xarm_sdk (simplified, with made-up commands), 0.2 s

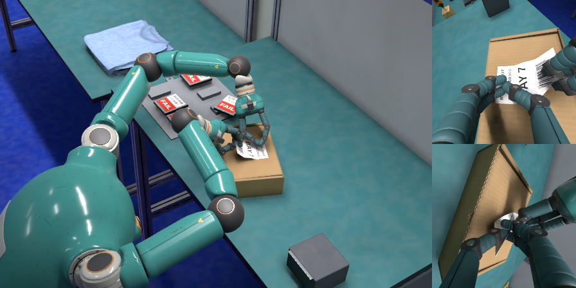R 488 217 104, 68 25 -68, 58 38 72, 0, tips 0 -1 144, 12 3 144, -12 6 145. L 565 229 93, 17 -63 -75, -97 4 -26, 0, tips 0 5 144, 12 -4 146, -12 -4 146. Base. Camera 180 -1086 1327, 14 72 -67, 98 -17 2
right.set_servo_cartesian([488.4, 216.9, 104.5, 133.4, 6.5, 116.5])
right.set_gripper_position(0)
right.move_thumb(0.0, -0.9, 143.5)
right.move_index(11.5, 2.7, 144.4)
right.move_middle(-11.5, 5.6, 145.2)
left.set_servo_cartesian([564.8, 228.8, 93.2, -161.3, -37.2, -104.1])
left.set_gripper_position(0)
left.move_thumb(0.0, 4.5, 144.0)
left.move_index(11.5, -3.6, 146.4)
left.move_middle(-11.5, -4.5, 145.6)
base.move(0.0, 0.0, 0.0)

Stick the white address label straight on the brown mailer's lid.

right.set_servo_cartesian([488.2, 216.9, 104.4, 133.4, 6.5, 116.5])
right.move_thumb(0.0, 14.2, 134.5)
right.move_index(11.5, -11.3, 136.4)
right.move_middle(-11.5, -11.6, 135.5)
left.set_servo_cartesian([564.8, 228.9, 85.2, -161.4, -37.2, -104.1])
left.move_thumb(0.0, 4.5, 143.1)
left.move_index(11.5, -1.9, 145.6)
left.move_middle(-11.5, -3.8, 145.3)
base.move(0.0, 0.2, 0.0)
